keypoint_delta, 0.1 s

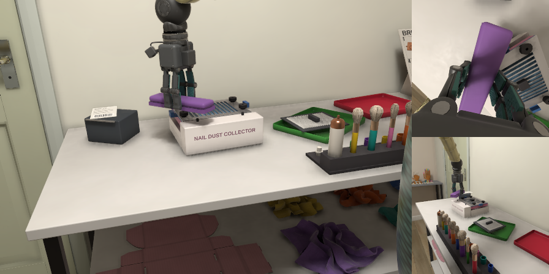R -80 246 905, 0 100 0, 56 0 83, 50. Base. Camera 387, -2 37 93, 100 4 0

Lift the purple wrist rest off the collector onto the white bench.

R471503498488499516508500485 B500500500
